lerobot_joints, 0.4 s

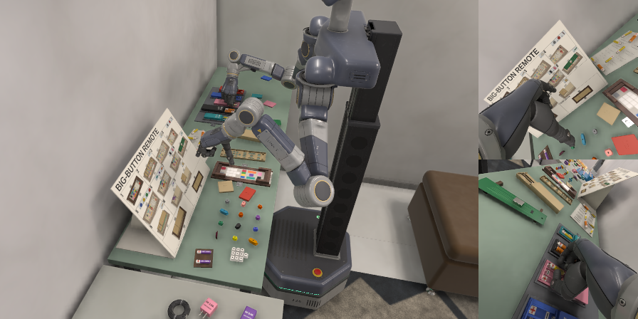R joints 60 44 -54 71 72 -101 -91, 461 -328 18, -1 0 -100, 2 100 0, 4, tips 18 33 106, 18 61 108, 7 44 73, -10 40 65, -22 40 56. L joints 94 51 -61 125 63 -94 5, 389 328 204, 1 0 -100, -99 10 -1, 72, tips 15 12 123, 15 -106 124, 6 -44 74, -10 -40 66, -22 -39 60. Torso joints 577. Base. Camera 164 1177 915, 13 -76 -63, -98 -19 3
{"right_j1.pos": 59.8, "right_j2.pos": 44.4, "right_j3.pos": -54.3, "right_j4.pos": 71.0, "right_j5.pos": 71.8, "right_j6.pos": -101.4, "right_j7.pos": -91.2, "right_grip.pos": 4, "right_thumb_x.pos": 17.7, "right_thumb_y.pos": 33.3, "right_thumb_z.pos": 106.2, "right_index_x.pos": 18.0, "right_index_y.pos": 60.7, "right_index_z.pos": 107.8, "right_middle_x.pos": 6.7, "right_middle_y.pos": 43.6, "right_middle_z.pos": 72.7, "right_ring_x.pos": -10.3, "right_ring_y.pos": 40.3, "right_ring_z.pos": 64.6, "right_little_x.pos": -21.8, "right_little_y.pos": 39.6, "right_little_z.pos": 56.3, "left_j1.pos": 93.6, "left_j2.pos": 50.5, "left_j3.pos": -61.1, "left_j4.pos": 125.5, "left_j5.pos": 62.7, "left_j6.pos": -94.0, "left_j7.pos": 4.7, "left_grip.pos": 75, "left_thumb_x.pos": 15.0, "left_thumb_y.pos": 12.4, "left_thumb_z.pos": 122.9, "left_index_x.pos": 15.5, "left_index_y.pos": -105.6, "left_index_z.pos": 123.7, "left_middle_x.pos": 6.0, "left_middle_y.pos": -43.9, "left_middle_z.pos": 74.4, "left_ring_x.pos": -10.3, "left_ring_y.pos": -39.9, "left_ring_z.pos": 65.7, "left_little_x.pos": -21.8, "left_little_y.pos": -38.7, "left_little_z.pos": 59.5, "t1.pos": 576.9, "forward.pos": 0.0, "left.pos": 0.0, "turn_left.pos": 0.0}

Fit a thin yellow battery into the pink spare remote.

{"right_j1.pos": 59.9, "right_j2.pos": 44.6, "right_j3.pos": -54.3, "right_j4.pos": 72.0, "right_j5.pos": 71.9, "right_j6.pos": -101.9, "right_j7.pos": -91.4, "right_grip.pos": 0, "right_thumb_x.pos": 17.3, "right_thumb_y.pos": 37.8, "right_thumb_z.pos": 106.2, "right_index_x.pos": 18.0, "right_index_y.pos": 56.2, "right_index_z.pos": 107.7, "right_middle_x.pos": 6.6, "right_middle_y.pos": 43.7, "right_middle_z.pos": 73.2, "right_ring_x.pos": -10.3, "right_ring_y.pos": 40.5, "right_ring_z.pos": 66.1, "right_little_x.pos": -20.6, "right_little_y.pos": 38.7, "right_little_z.pos": 59.8, "left_j1.pos": 93.6, "left_j2.pos": 50.5, "left_j3.pos": -61.1, "left_j4.pos": 125.5, "left_j5.pos": 62.7, "left_j6.pos": -94.0, "left_j7.pos": 4.7, "left_grip.pos": 75, "left_thumb_x.pos": 15.1, "left_thumb_y.pos": 12.4, "left_thumb_z.pos": 123.2, "left_index_x.pos": 15.2, "left_index_y.pos": -106.1, "left_index_z.pos": 123.4, "left_middle_x.pos": 6.0, "left_middle_y.pos": -43.9, "left_middle_z.pos": 74.3, "left_ring_x.pos": -10.4, "left_ring_y.pos": -40.0, "left_ring_z.pos": 65.7, "left_little_x.pos": -21.5, "left_little_y.pos": -38.6, "left_little_z.pos": 59.3, "t1.pos": 576.9, "forward.pos": -0.1, "left.pos": 0.0, "turn_left.pos": 0.0}
